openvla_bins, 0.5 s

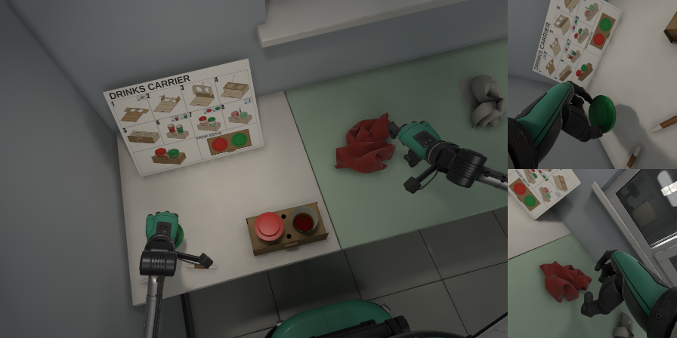R 378 -57 908, 9 14 99, -48 -86 17, 31, tips 16 15 107, 16 78 108, 6 43 74, -10 40 66, -21 39 60. L -233 174 934, -30 37 88, -6 91 -41, 33, tips 15 -13 124, 15 -79 125, 6 -44 63, -10 -42 56, -22 -42 51. Base. Camera 1035, -5 -42 -90

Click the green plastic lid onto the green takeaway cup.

128 128 128 128 128 128 81 128 128 128 128 128 128 128 128 128 128 128 128 128 128 128 216 109 115 131 144 160 47 128 128 128 128 128 128 128 128 128 128 128 128 128 128 128 128 128 128
